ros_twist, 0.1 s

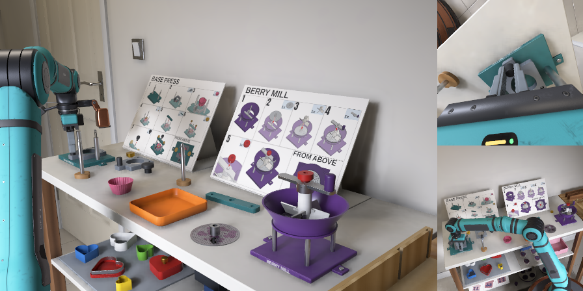R 447 681 52, 0 0 -100, 28 96 0, 17. Camera -79 -794 444, 60 76 -26, 78 -62 -2

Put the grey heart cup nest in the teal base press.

twist: {linear: {x: 0.000, y: 0.001, z: -0.008}, angular: {x: -0.07, y: -0.04, z: -0.01}}
gripper: {position: 0.030}
